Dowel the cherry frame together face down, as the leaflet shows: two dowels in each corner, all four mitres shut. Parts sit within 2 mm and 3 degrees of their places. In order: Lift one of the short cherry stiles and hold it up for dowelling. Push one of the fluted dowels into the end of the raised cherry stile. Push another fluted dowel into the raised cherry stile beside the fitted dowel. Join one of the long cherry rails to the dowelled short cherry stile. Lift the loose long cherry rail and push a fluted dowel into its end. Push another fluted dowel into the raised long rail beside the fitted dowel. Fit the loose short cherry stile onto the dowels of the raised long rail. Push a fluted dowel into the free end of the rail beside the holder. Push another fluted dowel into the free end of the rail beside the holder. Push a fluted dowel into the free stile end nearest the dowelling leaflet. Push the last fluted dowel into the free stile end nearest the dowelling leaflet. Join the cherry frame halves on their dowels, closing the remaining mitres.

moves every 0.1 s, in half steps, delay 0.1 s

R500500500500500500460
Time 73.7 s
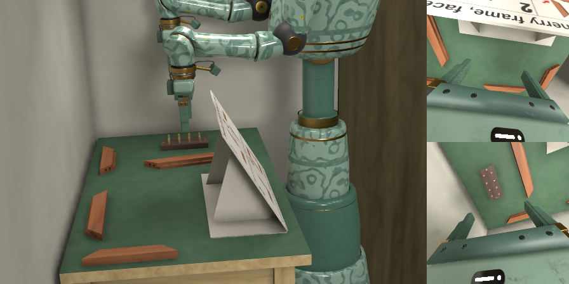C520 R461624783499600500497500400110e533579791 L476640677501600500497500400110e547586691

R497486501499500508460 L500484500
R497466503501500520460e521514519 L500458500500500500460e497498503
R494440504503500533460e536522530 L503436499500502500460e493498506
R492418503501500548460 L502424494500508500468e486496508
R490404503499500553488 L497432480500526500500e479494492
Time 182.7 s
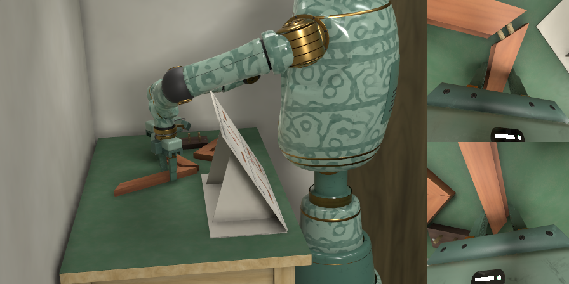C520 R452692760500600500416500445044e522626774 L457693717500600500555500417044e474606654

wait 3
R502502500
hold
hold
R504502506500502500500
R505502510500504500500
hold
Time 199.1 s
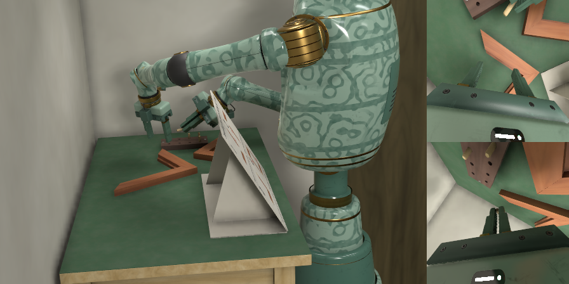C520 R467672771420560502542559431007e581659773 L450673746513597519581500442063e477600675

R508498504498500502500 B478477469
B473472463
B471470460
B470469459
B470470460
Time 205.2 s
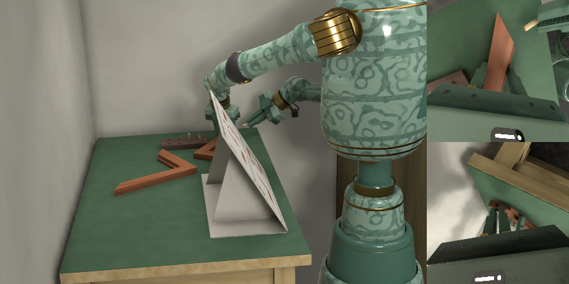C520 R521684811423560521525559423007e635659785 L503692794513597523587501450045e515611718

R485522519
R494512509
R498502502 L502498500
hold
hold
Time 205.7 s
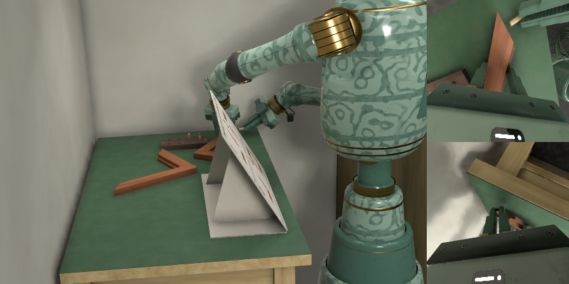C520 R518688814423560521524559423007e632658788 L503692794512597522587500450045e515611718

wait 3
R498500498500498500500
R493500497
R491500498
R491500496
R491498496500500502500
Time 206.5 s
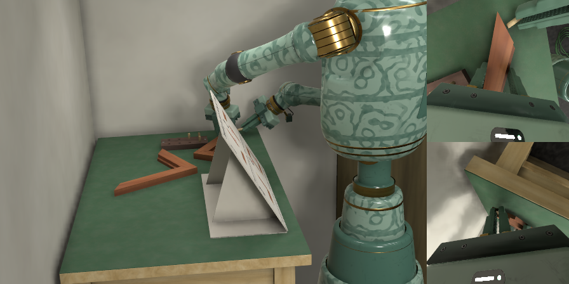C520 R517688814423560520525558423007e631658789 L503692794513597522587500450045e515611718

R493498497
R493500497
R493500497
R493498497
R493498497
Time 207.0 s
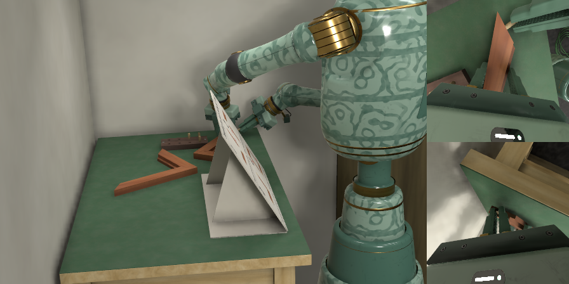C520 R515688813422559520525559423007e629658788 L503692794513597522587500450045e515611718

R491498496
R491500496
R491500496
R489498496
R491498498
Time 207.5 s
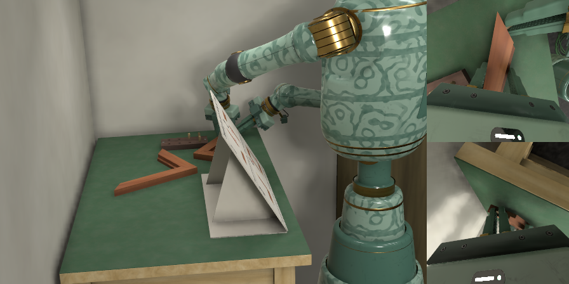C520 R513688813422559521524559423007e627658787 L503692794513597522587500450045e515611718

R502498500 L500500500500500500500
hold
L502500500
hold
hold
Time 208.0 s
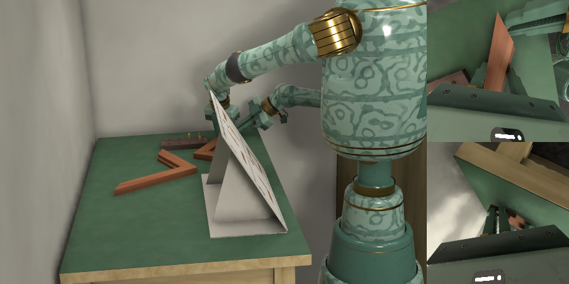C520 R512688813422559520525559423007e626658788 L503692794512597522587501450045e515611718

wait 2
R500498498
R498498498
R495498497
R495498497
hold
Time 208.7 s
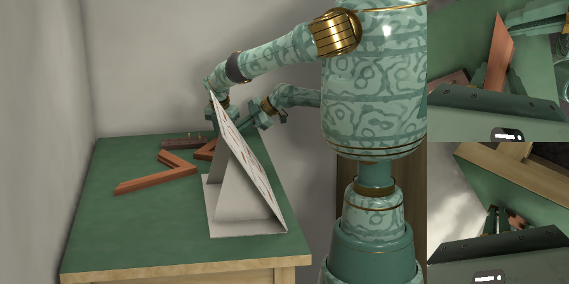C520 R512688813422560521525559423007e626658788 L502692794512597523587501451045e515611717

hold
R500498498500500500510
R500498498500500500507
R498498498
hold
L504498499
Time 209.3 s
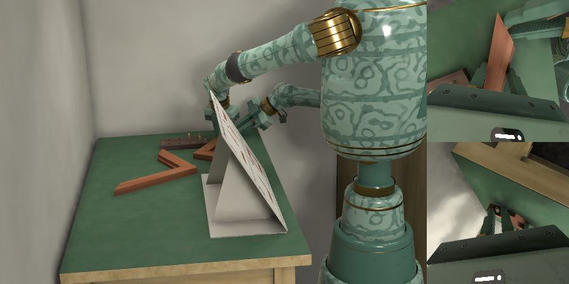C520 R512688812423560521525559423014e626658787 L502692794512597523587501451045e515611718

hold
hold
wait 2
R514490499
R530480496
R531474492
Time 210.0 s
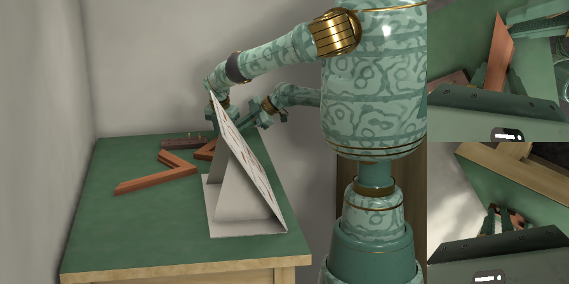C520 R514687812422560521525559423014e627658787 L503692794512597522587500450045e515611718

R524474489
R513484492 L500502500498500500500
L500504500
L502504500496500503500
R500498500 L502504500
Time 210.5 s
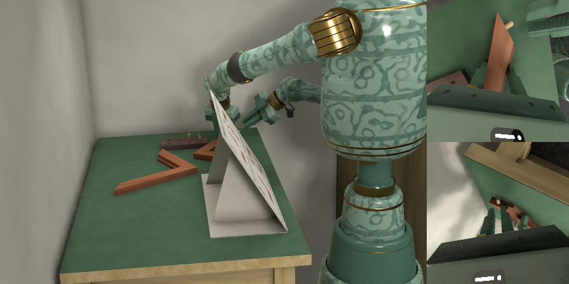C520 R518683810423560521525559423014e631659786 L503693794512597521587500450045e516611719

L502502500498500500500
hold
hold
L500498500500500500516
hold
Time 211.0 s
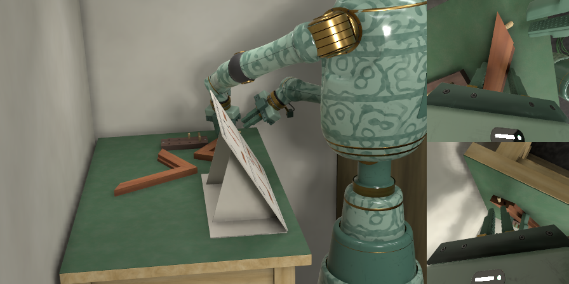C520 R518683810422560521525559423014e631659786 L503693794512597520587500450046e517611720

hold
hold
hold
L502500500
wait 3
R493498493510490498509 L500482500
R483498487523478494500 L500464500
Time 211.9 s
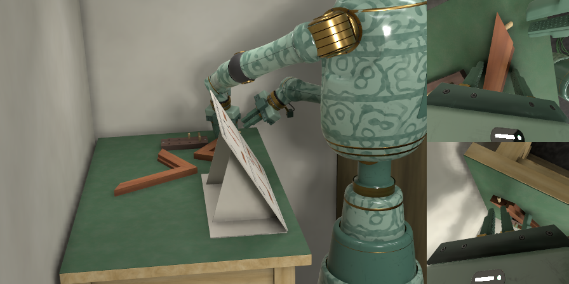C520 R518683810422560520525559424014e631659786 L503693794512597520587500450061e517611720

R470496481539464489500 L500462498
R461496475550452485500 L499466496500502500500
R456494472558444483500 L501464482500510500500
R454494470564440482500 L501456461500518500500
R453494468562440482500 L498442437500528500500
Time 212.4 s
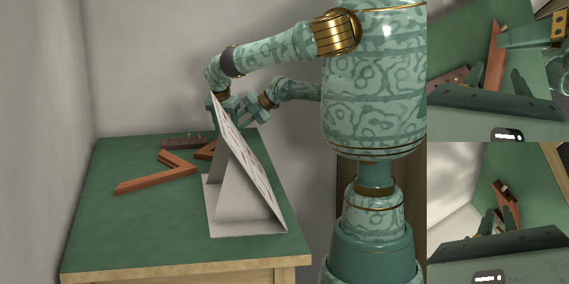C520 R508682804423562515556578472023e624655798 L503683792512597519584501446061e511606715

R458494469558444483500 L497426419500538498500
R467496478546454487500 L500418411498542498500
R474496482535464491500 L501416410498542498500
R477496484529466494500 L500416413498542498500
R474496480533464494500 L499422417498540498500
